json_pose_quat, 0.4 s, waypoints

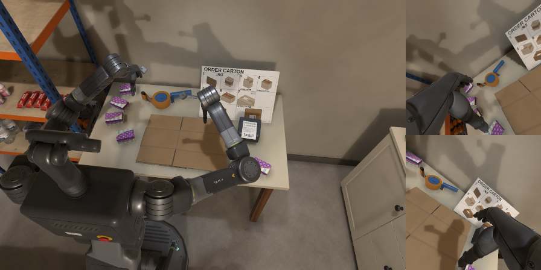R 504 -320 1113, -4 0 -100, 100 -1 -4, 96, tips 15 -12 123, 21 106 124, 4 106 125, -13 107 122, -28 104 102. L 577 13 1173, 0 0 -100, -100 0 0, 96, tips 15 12 123, 21 -106 124, 4 -106 125, -13 -107 122, -28 -104 102. Base. Camera -278 -391 2047, 57 6 -82, 11 -99 0
{"right": {"position": [0.504, -0.320, 1.113], "rotation": [0.016, -0.711, -0.703, 0.013], "gripper": 0.096, "thumb": [0.015, -0.012, 0.123], "index": [0.021, 0.106, 0.124], "middle": [0.004, 0.106, 0.125], "ring": [-0.013, 0.107, 0.122], "little": [-0.028, 0.104, 0.102]}, "left": {"position": [0.577, 0.013, 1.173], "rotation": [0.000, -0.708, 0.707, 0.001], "gripper": 0.096, "thumb": [0.015, 0.012, 0.123], "index": [0.021, -0.106, 0.124], "middle": [0.004, -0.106, 0.125], "ring": [-0.013, -0.107, 0.122], "little": [-0.028, -0.104, 0.102]}, "base": [0.000, 0.000, 0.000]}

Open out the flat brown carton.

{"right": {"position": [0.617, -0.224, 1.033], "rotation": [0.036, -0.715, -0.697, 0.032]}, "left": {"position": [0.575, 0.013, 1.174], "rotation": [0.001, -0.707, 0.707, 0.001]}}
